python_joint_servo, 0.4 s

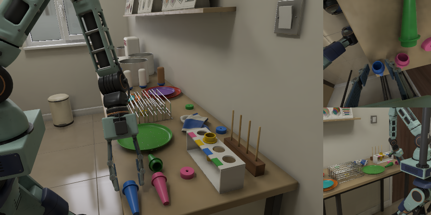R joints -21 34 -20 139 -57 22 -29, 336 -119 37, -1 -48 -88, 100 -2 0, 57. Torso joints 360. Base. Camera 284 -669 466, 26 89 -37, 95 -30 -5
arm.servo_j([-0.373, 0.585, -0.344, 2.423, -0.990, 0.377, -0.507])
arm.gripper.move(0.057)
torso.move(0.360)
base.move(0.000, 0.000, 0.000)

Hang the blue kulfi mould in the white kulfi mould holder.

arm.servo_j([-0.375, 0.583, -0.345, 2.425, -0.991, 0.376, -0.505])
arm.gripper.move(0.017)
